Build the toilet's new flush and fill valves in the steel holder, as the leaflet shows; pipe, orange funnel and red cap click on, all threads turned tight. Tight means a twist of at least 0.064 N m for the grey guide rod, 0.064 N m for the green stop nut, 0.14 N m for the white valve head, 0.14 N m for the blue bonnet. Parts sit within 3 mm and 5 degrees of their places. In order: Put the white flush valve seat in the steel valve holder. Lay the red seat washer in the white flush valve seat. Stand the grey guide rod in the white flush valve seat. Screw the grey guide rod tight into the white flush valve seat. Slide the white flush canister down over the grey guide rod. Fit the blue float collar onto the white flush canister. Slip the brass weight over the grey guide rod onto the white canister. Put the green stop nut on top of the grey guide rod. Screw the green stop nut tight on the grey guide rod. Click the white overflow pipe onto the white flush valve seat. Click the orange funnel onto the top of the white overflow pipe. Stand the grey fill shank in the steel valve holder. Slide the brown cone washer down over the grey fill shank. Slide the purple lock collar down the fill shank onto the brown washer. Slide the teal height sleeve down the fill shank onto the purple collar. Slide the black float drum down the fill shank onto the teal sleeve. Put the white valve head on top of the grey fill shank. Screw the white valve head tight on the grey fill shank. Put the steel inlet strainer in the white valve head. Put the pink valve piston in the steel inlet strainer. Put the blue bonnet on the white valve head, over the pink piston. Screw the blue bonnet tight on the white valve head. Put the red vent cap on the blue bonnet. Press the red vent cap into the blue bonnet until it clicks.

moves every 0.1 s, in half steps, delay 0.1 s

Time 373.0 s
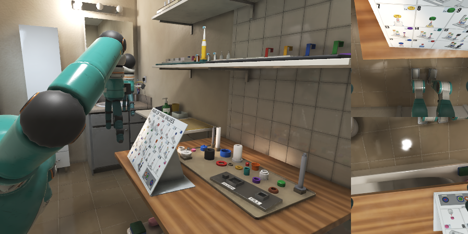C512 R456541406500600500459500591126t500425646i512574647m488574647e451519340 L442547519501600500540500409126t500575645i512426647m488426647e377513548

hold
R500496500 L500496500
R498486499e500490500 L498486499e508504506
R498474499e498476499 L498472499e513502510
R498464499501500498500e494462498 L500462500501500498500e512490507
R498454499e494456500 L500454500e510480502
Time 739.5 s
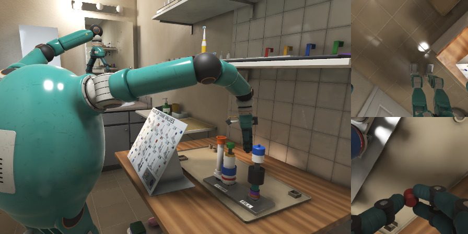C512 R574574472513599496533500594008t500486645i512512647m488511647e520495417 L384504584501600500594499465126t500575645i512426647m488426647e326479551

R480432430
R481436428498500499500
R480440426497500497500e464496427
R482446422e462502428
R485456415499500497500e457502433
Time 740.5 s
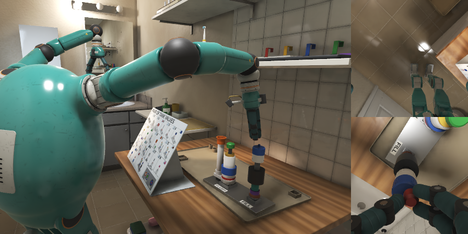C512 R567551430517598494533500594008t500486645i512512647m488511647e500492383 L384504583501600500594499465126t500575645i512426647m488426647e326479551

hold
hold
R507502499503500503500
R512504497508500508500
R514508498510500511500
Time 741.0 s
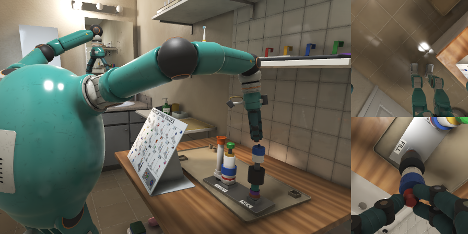C512 R568552430515599497533499594008t500486645i512512647m488511647e501493384 L384504584501600500594499465126t500575645i512426647m488426647e326479551

R513512499509500510500
R508514501506500507500
R502514501
R500512500
R500508500
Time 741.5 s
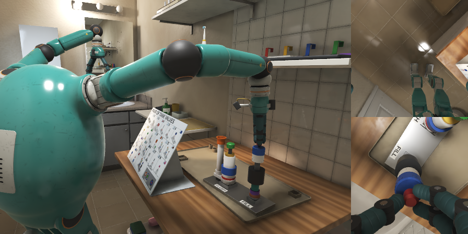C512 R570555430509600501533496594008t500486645i512512647m488511647e503493386 L384504584501600500594499465126t500575645i512426647m488426647e326479551

R500504500
hold
hold
Rt500503499i500497499m500497499
Rt500500501i500499500m500499500
R500498500t500499500i500502500m500502500
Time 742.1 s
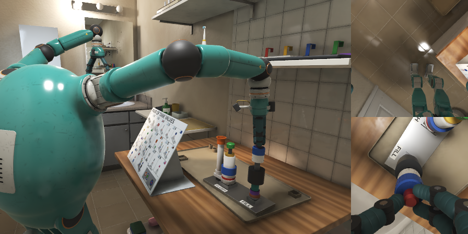C512 R570555430509600501533496594010t500485646i512512647m488511647e503493386 L384504584501600500594499465126t500575645i512426647m488426647e326479551

Rt500498500i500503500m500503500
R500498500t500497499i500504500m500504500
Rt500492500i500509500m500510500
R500498500t500484500i500516500m500517500
Rt500478500i500522500m500523500
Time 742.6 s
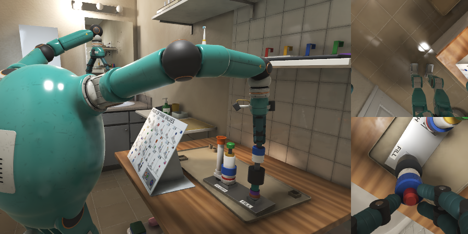C512 R570555430509600501533496594028t500477646i512522647m488521647e503493386 L384504584501600500594499465126t500575645i512426647m488426647e326479551

Rt500480500i500520500m500521500
Rt500488500
hold
hold
R502502501
R502508501
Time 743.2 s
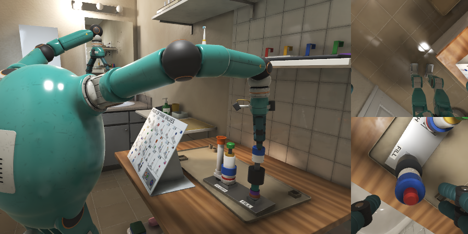C512 R570555430509600501533496594067t500458646i512541647m488542647e503493386 L384504584501600500594499465126t500575645i512426647m488426647e326479551

R501520503499500502500
R500532500500500504500
R501546498499500506500
R500556500499500508500
R502562501498500510500
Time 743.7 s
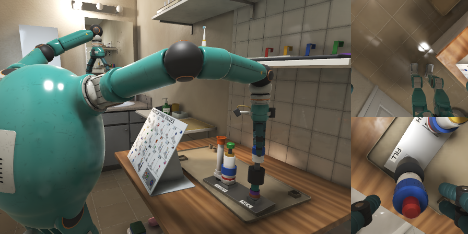C512 R570565430505600500533498594067t500458646i512541647m488542647e506494389 L384504584501600500594499465126t500575645i512426647m488426647e326479551

R500560500500500509500
R500550500500500504500
R500538500
R500526500
R500520500
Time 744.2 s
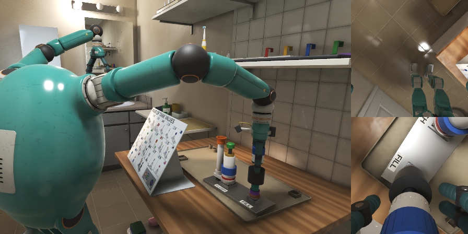C512 R570577430500600500533500594067t500458646i512541647m488542647e509495393 L384504584501600500594499465126t500575645i512426647m488426647e326479551

R500516500
R499518497
R499522497
R499526497
R502528496
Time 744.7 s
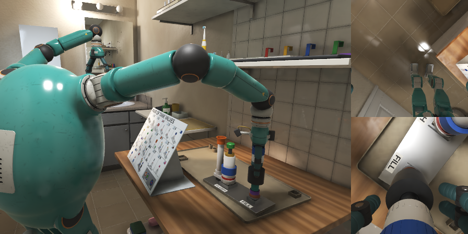C512 R570579431501600500533499594067t500458646i512541647m488542647e510495394 L383504584501600500594499465126t500575645i512426647m488426647e326479551

R500532496
hold
hold
hold
hold
R500516496e501506498
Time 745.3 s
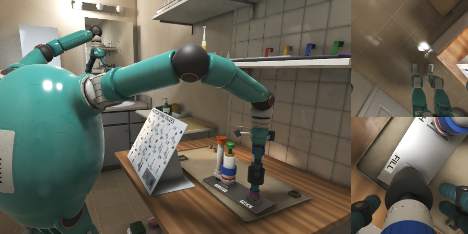C512 R570579431502600501534499594067t500458646i512541647m488542647e510495394 L383504584501600500594499465126t500575645i512426647m488426647e326479551

R500500496e497506492
R501494498
R498488499
R496474500
R491460505
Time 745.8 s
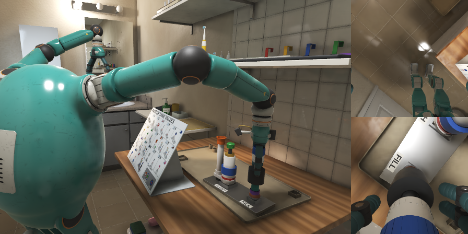C512 R570577430501600500533500594067t500458646i512541647m488542647e509495392 L384504584501600500594499465126t500575645i512426647m488426647e326479551

R479454517497506492500
R467454531494514484500
R456450550489522480500
R451450566488528477500
R454458580487534475500e516494524
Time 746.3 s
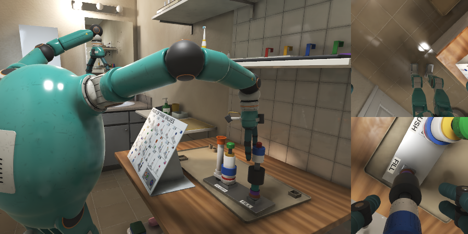C512 R562564439512599493545500589067t500458646i512541647m488542647e505492388 L384504583501600500594499465126t500575645i512426647m488426647e326479551

R457466588484538476500e537498551
R463476595484540478500e552500580
R466484597483542479500
R469492600483542484500
R472500599484540486500
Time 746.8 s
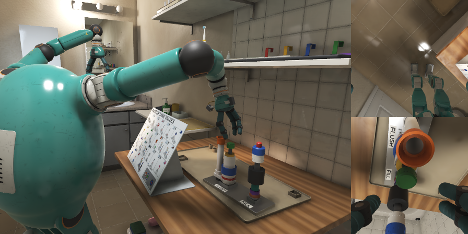C512 R550556466527591469576500565067t500458646i512541647m488542647e518492412 L384504584501600500594499465126t500575645i512426647m488426647e326479551

R472506599485538489500
R474510600486536492500
R474516600490534493500
R474522598492532494500e497522630
R473526595493530497500e486522625
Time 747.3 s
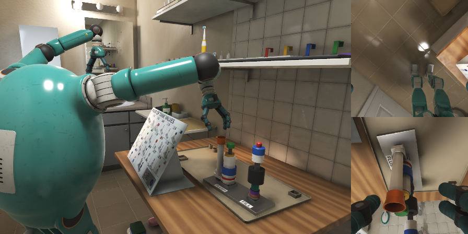C512 R543559490520585451592500538067t500458646i512541647m488542647e523498448 L384504584501600500594500465126t500575645i512426647m488426647e326479551

R473530595494528499500e473516621
R472536593496524498500e464512617
R472536588499522497500e458520606
R474536578501518498500
R477530562502512501500
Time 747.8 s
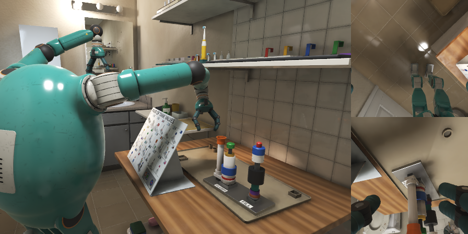C512 R534568517508582444599500513067t500458646i512541647m488542647e513504479 L384504584501600500594499465126t500575645i512426647m488426647e326479550

R487522534500506500500
hold
hold
hold
hold
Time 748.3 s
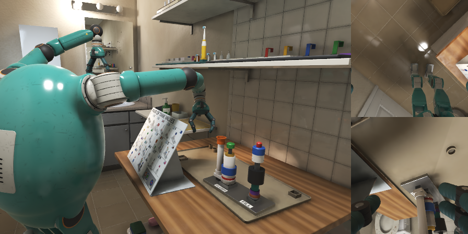C512 R532571522506582443599500510067t500458646i512541647m488542647e510507484 L384504583501600500594499465126t500575645i512426647m488426647e326479550

hold
hold
hold
hold
hold
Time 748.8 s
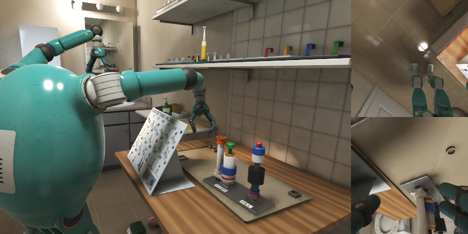C512 R532571522506582443599500510067t500458646i512541647m488542647e510507483 L384504584501600500594499465126t500575645i512426647m488426647e326479550

hold
hold
hold
hold
hold
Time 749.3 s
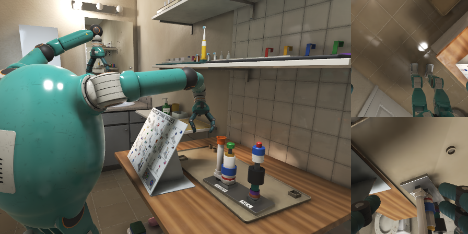C512 R532571522506582443599500510067t500458646i512541647m488542647e510507483 L384504584501600500594499465126t500575645i512426647m488426647e326479550

done
